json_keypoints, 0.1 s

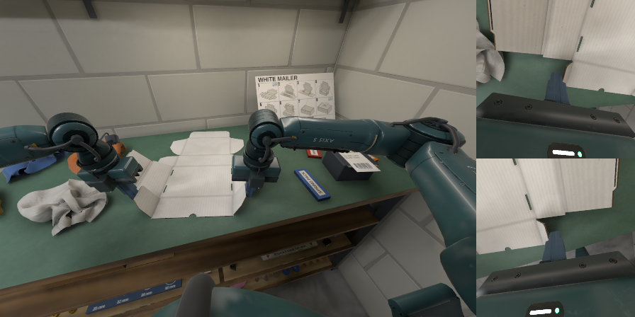R 402 -109 899, 11 7 -99, -16 -98 -9, 0. L 456 207 900, 9 -12 -99, -17 -98 10, 0. Base. Camera 114 -18 1247, 78 -16 -61, -20 -98 0
{"right": {"points": [388.7, -117.7, 1017.4, 404.0, -99.2, 899.5, 400.7, -118.8, 897.6]}, "left": {"points": [444.7, 220.7, 1018.6, 454.1, 197.0, 901.0, 457.5, 216.6, 899.0]}, "base": [0.0, 0.0, 0.000]}

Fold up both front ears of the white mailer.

{"right": {"points": [390.8, -102.3, 1023.7, 408.4, -72.8, 908.2, 405.2, -92.2, 904.5]}, "left": {"points": [441.8, 206.5, 1024.8, 448.9, 171.8, 909.7, 452.3, 191.2, 905.9]}, "base": [0.0, 0.1, 0.000]}
